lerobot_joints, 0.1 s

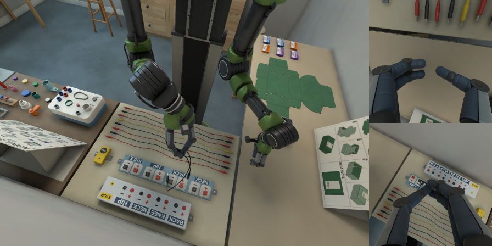R joints -32 5 122 35 -95 91, 468 85 316, 50 22 -84, 52 -85 9, 0, tips 0 -6 146, 12 3 147, -12 2 147. L joints 37 -14 109 -14 -111 -41, 313 396 82, 31 0 -95, -95 1 -31, 18, tips 0 18 130, 12 -16 130, -12 -17 131. Torso joints 760. Base. Camera 664 124 810, -52 -10 -85, -28 96 6
{"right_j1.pos": -32.3, "right_j2.pos": 5.4, "right_j3.pos": 122.0, "right_j4.pos": 35.2, "right_j5.pos": -95.0, "right_j6.pos": 90.8, "right_grip.pos": 0, "right_thumb_x.pos": 0.0, "right_thumb_y.pos": -6.2, "right_thumb_z.pos": 145.9, "right_index_x.pos": 11.5, "right_index_y.pos": 2.5, "right_index_z.pos": 147.1, "right_middle_x.pos": -11.5, "right_middle_y.pos": 2.1, "right_middle_z.pos": 147.1, "left_j1.pos": 37.2, "left_j2.pos": -14.4, "left_j3.pos": 108.6, "left_j4.pos": -14.1, "left_j5.pos": -111.0, "left_j6.pos": -40.7, "left_grip.pos": 14, "left_thumb_x.pos": 0.0, "left_thumb_y.pos": 18.1, "left_thumb_z.pos": 129.8, "left_index_x.pos": 11.5, "left_index_y.pos": -16.4, "left_index_z.pos": 130.3, "left_middle_x.pos": -11.5, "left_middle_y.pos": -16.8, "left_middle_z.pos": 130.5, "t1.pos": 760.1, "forward.pos": 0.0, "left.pos": 0.0, "turn_left.pos": 0.0}

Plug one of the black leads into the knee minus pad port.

{"right_j1.pos": -32.8, "right_j2.pos": 6.0, "right_j3.pos": 120.5, "right_j4.pos": 39.9, "right_j5.pos": -92.1, "right_j6.pos": 90.0, "right_grip.pos": 0, "right_thumb_x.pos": 0.0, "right_thumb_y.pos": 8.3, "right_thumb_z.pos": 138.9, "right_index_x.pos": 11.5, "right_index_y.pos": -8.5, "right_index_z.pos": 141.9, "right_middle_x.pos": -11.5, "right_middle_y.pos": -9.4, "right_middle_z.pos": 141.6, "left_j1.pos": 37.2, "left_j2.pos": -14.4, "left_j3.pos": 108.6, "left_j4.pos": -14.1, "left_j5.pos": -111.0, "left_j6.pos": -40.7, "left_grip.pos": 14, "left_thumb_x.pos": 0.0, "left_thumb_y.pos": 18.2, "left_thumb_z.pos": 129.8, "left_index_x.pos": 11.5, "left_index_y.pos": -16.6, "left_index_z.pos": 130.4, "left_middle_x.pos": -11.5, "left_middle_y.pos": -17.1, "left_middle_z.pos": 130.7, "t1.pos": 760.1, "forward.pos": -0.1, "left.pos": 0.0, "turn_left.pos": 0.0}
